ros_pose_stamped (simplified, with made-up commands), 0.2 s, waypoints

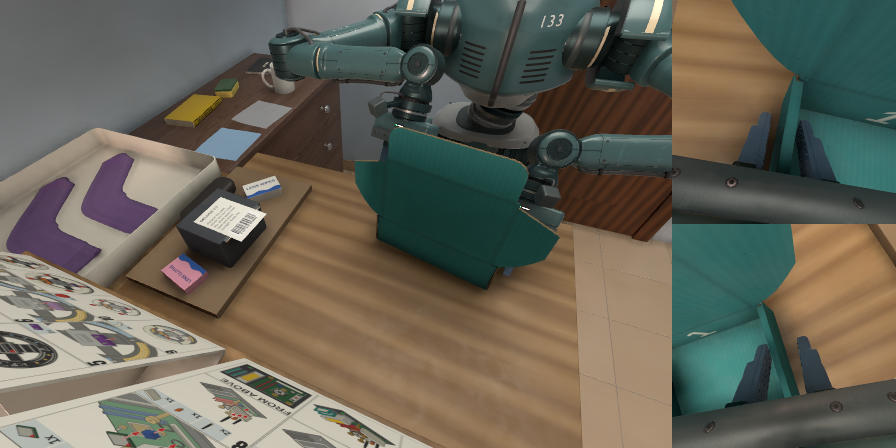R 433 -143 105, 43 -9 -90, -29 -96 -4, 29. L 506 84 35, 62 -12 -77, -19 -98 1, 28. Base. Camera 934 -7 526, -61 -32 -73, -41 91 -5
right_pose: {position: {x: 0.4333, y: -0.1433, z: 0.1054}, orientation: {x: 0.963, y: -0.149, z: 0.223, w: 0.014}}
right_gripper: {position: 0.0291}
left_pose: {position: {x: 0.5056, y: 0.0841, z: 0.0352}, orientation: {x: 0.937, y: -0.087, z: 0.336, w: 0.035}}
left_gripper: {position: 0.0282}
base: {forward: 0.0000, left: 0.0000, turn_left: 0.000}

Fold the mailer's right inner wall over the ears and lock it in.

right_pose: {position: {x: 0.4191, y: -0.1797, z: 0.1275}, orientation: {x: 0.950, y: -0.266, z: 0.161, w: -0.029}}
right_gripper: {position: 0.0661}
left_pose: {position: {x: 0.4913, y: 0.0892, z: 0.0767}, orientation: {x: 0.960, y: -0.070, z: 0.268, w: 0.036}}
base: {forward: 0.0000, left: -0.0001, turn_left: 0.000}
